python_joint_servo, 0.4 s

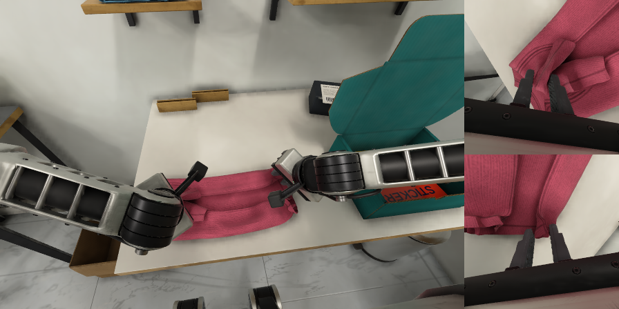R joints 70 59 -104 135 -154 68 -39, 380 -174 818, 54 11 -83, 61 63 48, 24. L joints 77 28 -111 134 -148 98 51, 349 96 831, 58 10 -81, -70 -46 -55, 24. Torso joints 378. Base. Head -8 50. Camera 116 -11 1246, 64 -9 -77, -14 -99 0
right.servo_j([1.223, 1.034, -1.812, 2.361, -2.687, 1.179, -0.688])
right.gripper.move(0.024)
left.servo_j([1.340, 0.486, -1.937, 2.337, -2.587, 1.714, 0.885])
left.gripper.move(0.024)
torso.move(0.378)
base.move(0.000, 0.000, 0.000)
head.move(-0.139, 0.874)

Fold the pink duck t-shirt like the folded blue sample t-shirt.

right.servo_j([1.337, 1.038, -1.792, 2.409, -2.451, 1.249, -0.840])
right.gripper.move(0.032)
left.servo_j([1.387, 0.506, -1.806, 2.351, -2.357, 1.694, 0.905])
left.gripper.move(0.032)
